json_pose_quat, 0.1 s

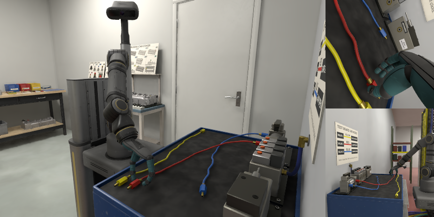R 361 -191 19, 8 -26 -96, 99 13 5, 29, tips 12 18 104, 18 59 105, 3 60 105. Base. Camera 697 -537 324, -58 79 -20, 80 60 0
{"arm": {"position": [0.361, -0.191, 0.019], "rotation": [0.118, 0.654, 0.744, -0.073], "gripper": 0.029, "thumb": [0.012, 0.018, 0.104], "index": [0.018, 0.059, 0.105], "middle": [0.003, 0.060, 0.105]}, "base": [0.000, 0.000, 0.000]}

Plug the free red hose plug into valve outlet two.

{"arm": {"position": [0.358, -0.190, 0.016], "rotation": [0.119, 0.654, 0.744, -0.072], "gripper": 0.028, "thumb": [0.013, 0.019, 0.104], "index": [0.018, 0.060, 0.106], "middle": [0.003, 0.060, 0.106]}}
